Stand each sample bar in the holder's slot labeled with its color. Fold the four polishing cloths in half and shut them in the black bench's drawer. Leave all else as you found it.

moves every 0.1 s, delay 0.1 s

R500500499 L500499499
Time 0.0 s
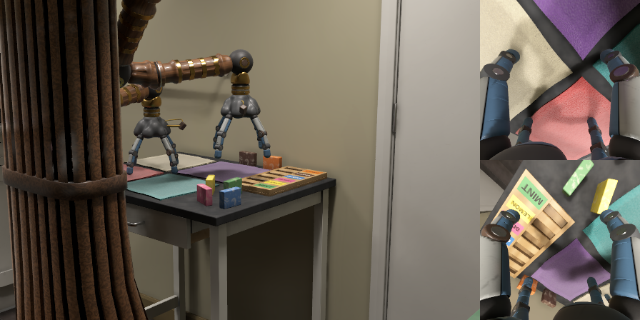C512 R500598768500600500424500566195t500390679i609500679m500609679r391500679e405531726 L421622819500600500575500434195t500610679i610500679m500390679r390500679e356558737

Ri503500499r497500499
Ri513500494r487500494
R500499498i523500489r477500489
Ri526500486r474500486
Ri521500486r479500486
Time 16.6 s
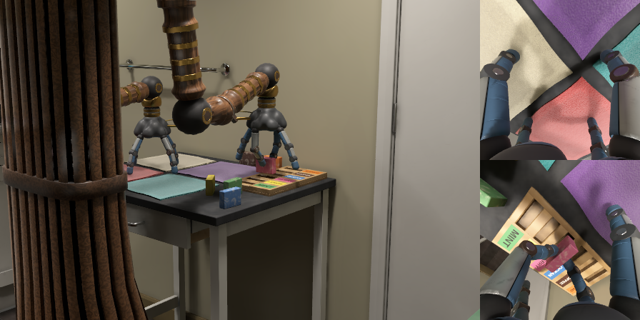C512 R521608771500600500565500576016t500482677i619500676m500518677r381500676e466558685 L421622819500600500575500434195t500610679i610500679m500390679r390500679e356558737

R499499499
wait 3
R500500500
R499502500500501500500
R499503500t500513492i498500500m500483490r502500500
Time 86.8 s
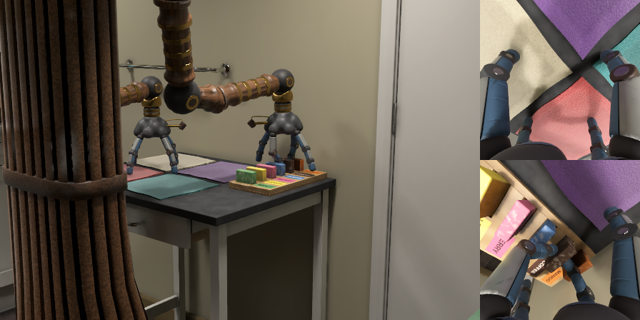C512 R538614792504600505567493574016t500480677i616500677m500516675r384500677e457549720 L421622819500600500575500434195t500610679i610500679m500390679r390500679e356558737

hold
hold
hold
hold
R500501498499500501500
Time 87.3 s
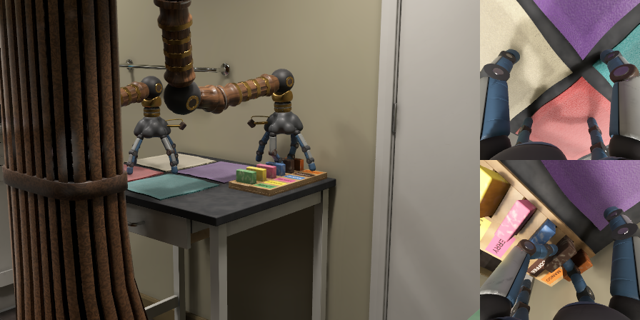C512 R538614792505600505566493574016t500480677i616500677m500516676r384500677e456549719 L421622819500600500575500434195t500610679i610500679m500390679r390500679e356558737

R500503498t500510494m500489494
Rt500504498m500496498
Rt500499500m500501500
Rt500499500m500502500
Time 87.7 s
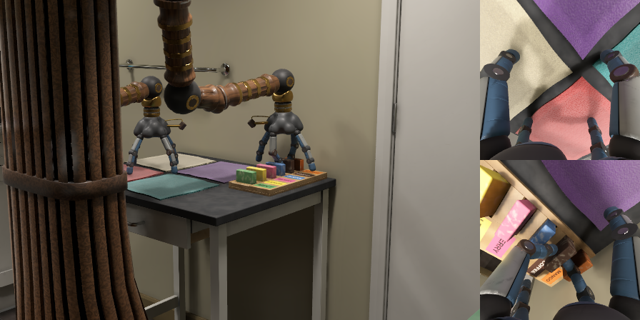C512 R538614792504600505566494574017t500480677i616500677m500516676r384500677e457549720 L421622819500600500575500434195t500610679i610500679m500390679r390500679e356558737

Rt500498500m500502500
hold
hold
Rm500502501
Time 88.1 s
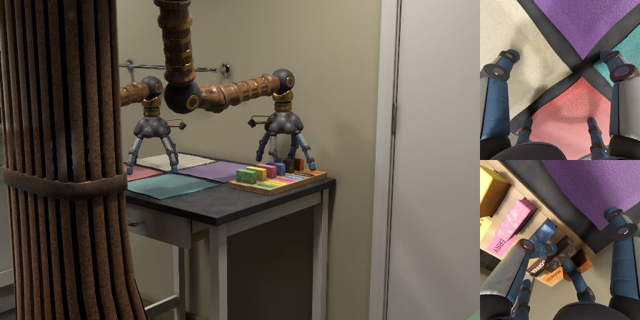C512 R538614792504600504567494574019t500479677i616500677m500517675r384500677e457549720 L421622819500600500575500434195t500610679i610500679m500390679r390500679e356558737

Rm500503501
hold
Rt500498500
Rm499504501 L500499499t500497500i497500500m500503500r503500500
R500500498m499504502 L501495499500502500500t500492500i491500500m500509500r509500500
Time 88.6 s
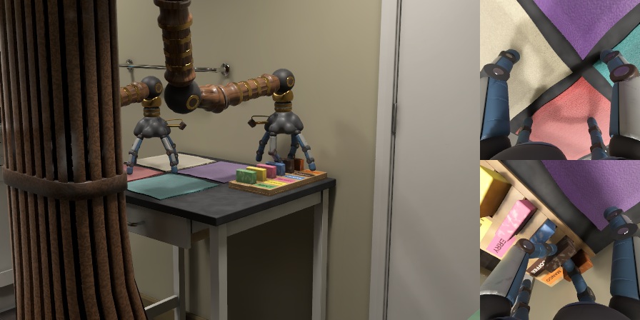C512 R538614792504600504567494574019t500479676i616500677m501517675r384500677e457549720 L421622819500600500575500434195t500610679i610500679m500390679r390500679e356558737

R500497498t500498501 L502491499500503500500t500488500i488500500m500512500r512500500
R500493499 L503486500500504500500t500490500i489500500m500511500r511500500
R499489499 L504482500500506500500t500493500i489500500m500511500r511500500
R499485499t500501500i502500499m501500500r498500499 L505479500500508500500t500495500i489500500m500511500r511500500
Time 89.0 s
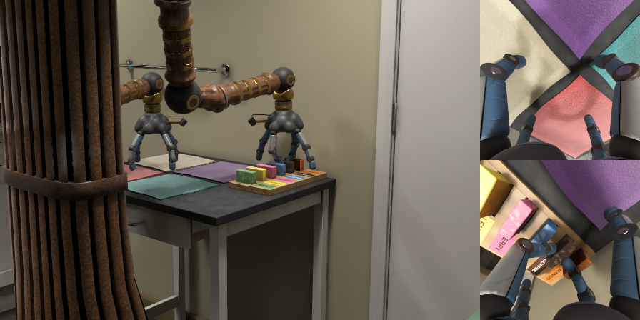C512 R538612792504600504567494574024t500477677i616500677m500521677r384500677e457549720 L422618819500600500572500430172t500596679i596500679m500404679r404500679e357558738

R499482499t500499501i515500492m500502501r485500491 L506477501500508500500t500495500i489500500m500511500r511500500
R500480499i517500491m500503501r481500489 L507481501500509500500t500493500i489500500m500511500r511500500
R500479499t500498501i517500490m500504502r481500488 L508486501501511499500t500492500i489500500m500511500r511500500
R499479497t500498501i515500489r484500489 L510492500501513499500t500492500i489500500m500511500r511500500
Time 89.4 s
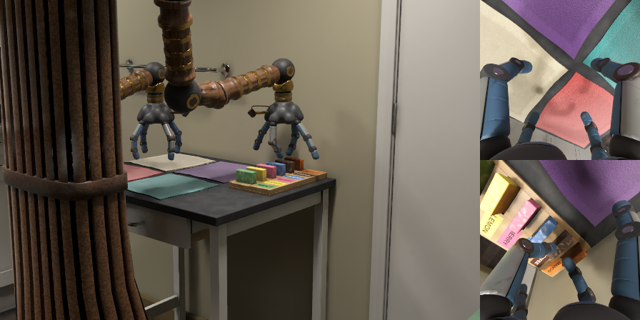C512 R538604792504600504566494574027t500476678i630500669m500523677r368500669e457548721 L425609820500600500562500421151t500589679i582500679m500418679r418500679e358559741

R496479493i512500490m500502501r489500492 L511496500500513499500t500491500i488500500m500512500r512500500
R492484486501498499500i509500493r494500495 L512498501500514499500t500491500i488500500m500512500r512500500
R489489480502497498500t500497500m500504500r497500497e494511476 L513498501501515498500t500491500i488500500m500512500r512500500
R487493475503497498500t500492500m500509500e495513467 L513498500501516498500t500491500i488500500m500512500r512500500
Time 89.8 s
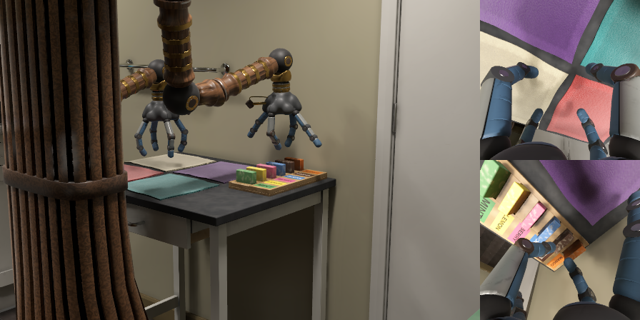C512 R536596788505600505565492576031t500474679i645500658m500525679r356500659e456549719 L430607821502600501543500410125t500577679i567500679m500433679r433500679e360559743

R485495474503497498500t500487500m500514500 L513498500501516498500t500491500i488500500m500512500r512500500
R485496473502496497500t500489500 L513498501501515498500t500489500i488500500m500512500r512500500
R485496473502496497500 L513498501501515498500t500488500i487500500m500513500r513500500
R487496474503496497500 L513498501501515498500t500488500i487500500m500513500r513500500
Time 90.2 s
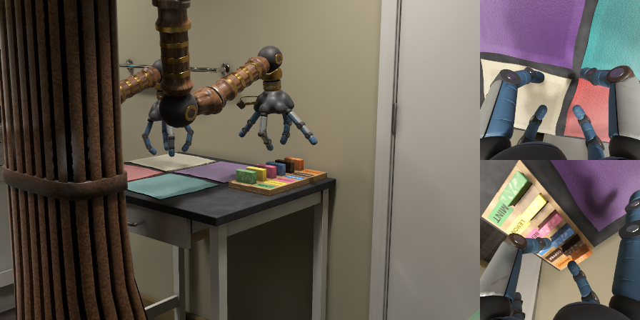C512 R529594778510599510560486578057t500461679i646500658m500538679r354500658e455556700 L436607821505600501521500402097t500564679i553500679m500447679r447500679e362559746

R489497477503495497500 L513498500500515498500t500487500i487500500m500513500r513500500
R490498481503494495500 L513498500500516498500t500487500i488500500m500512500r512500500
R491499484503494494500 L513498501501516498500t500487500i494500500m500506500r506500500
R492500485503494494500 L512498501501515498500t500487500i496500500m500504500r504500500
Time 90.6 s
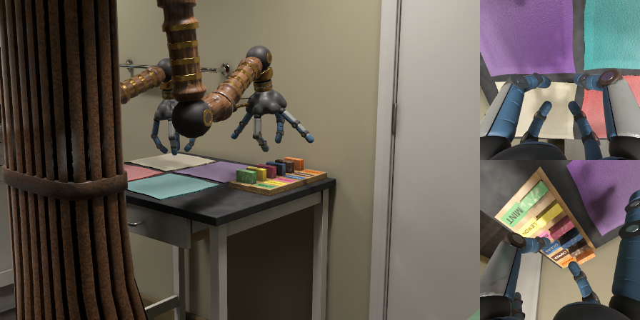C512 R525592769517597515553478582060t500460679i646500658m500540679r354500657e467559674 L442606822508600500497500400065t500547679i538500679m500462679r462500679e364559749

R492499486503494494500e527492455 L512498501501515498500t500496499i494500498m500506498r506500498
R492499486504494493500e526490456 L512499502501515498500t500489495i480500492m500520492r520500492
R492500486504494493500 L513499501501516498500t500496500i499500500m500501500r501500500
R493500485503494493500 L513498501501516498500t500492498i493500497m500507497r507500497
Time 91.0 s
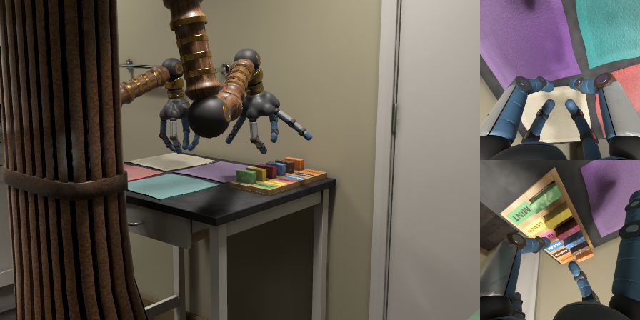C512 R522592763526594522543469585060t500460679i646500658m500540679r354500657e479555653 L448606823511599499474502404040t500535676i525500675m500475675r475500675e367559752

R493499486503494493500 L512498502500515498500t500504502i510500503m500490503r490500503
R492499486503494493500 L511498502500515498500t500502501i507500502m500493502r493500502
R492499486503494493500 L512498501501515498500t500502502
R492499486504493492500 L513498501501515498500
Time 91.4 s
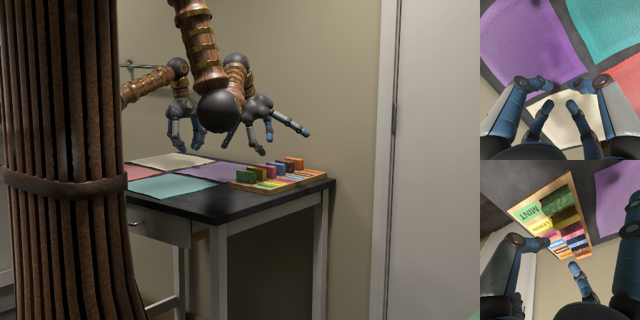C512 R519592758534590528531461587060t500460679i646500658m500540679r354500657e486550637 L453605823513599497451504413048t500535678i533500678m500467678r467500678e370559755

R492499486504493492500e515482470 L512498501501515498500
R492499486503494493500e513482473 L512498502501515498500
R492499487503494493500e510483475 L512498502501516498500
R492499487503494492500e509483475 L512498502500516498500
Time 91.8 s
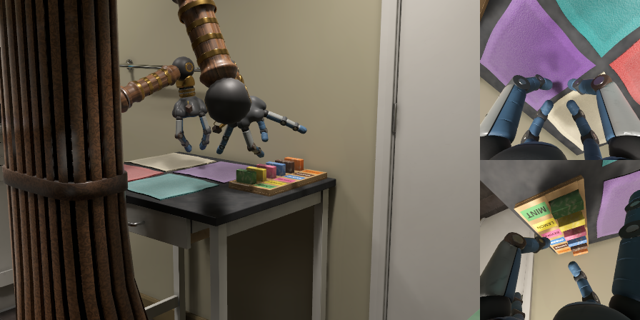C512 R516591752541583537517453587060t500460679i646500658m500540679r354500657e491542624 L459605824514599495433506426049t500535679i534500678m500466678r466500678e374559759

R492499486503494492500 L512498502500515498500
R492499486503494493500 L512498502501515498500
R492499487504494493500 L512498501501515498500
R492499487504494492500 L512498501501515498500
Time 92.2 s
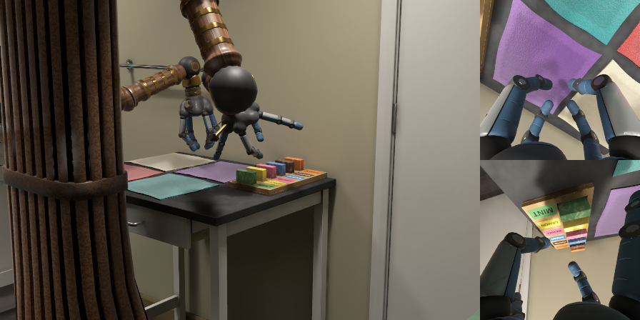C512 R514591746547576544504448585060t500460679i646500658m500540679r354500657e495535613 L465604825515599492417509445049t500535679i534500678m500466678r466500678e378558762

R492499486503494492500 L512498501501516498500
R492499487503494493500 L512498502501515498500
R493499488503494493500e505485484 L511498502500514498500
R494499489503495493500e504486486 L509499501500512498500
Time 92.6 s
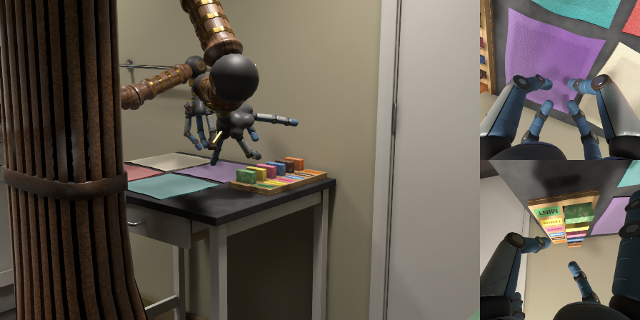C512 R511590741551568552490444582060t500460679i646500658m500540679r354500657e495528604 L471603825516598490407511465049t500535679i534500678m500466678r466500678e382557766

R494500490502495494500 L508499502501511498500
R494500491502496495500 L507498502501510499500
R494499492502496496500 L507498501500509499500
R495499493502497496500 L506498500500508499500
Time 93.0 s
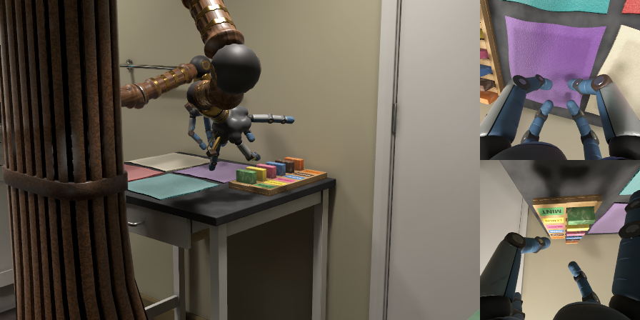C512 R509590737553562558480443580060t500460679i646500658m500540679r354500657e496522599 L475603826516598488403513481049t500535679i534500678m500466678r466500678e385556769

R496499494501498497500 L504499500500507499500
R496499495501498498500 L503500500500505499500
R497499497501498498500 L502499501501503499500
L500499501501502499500
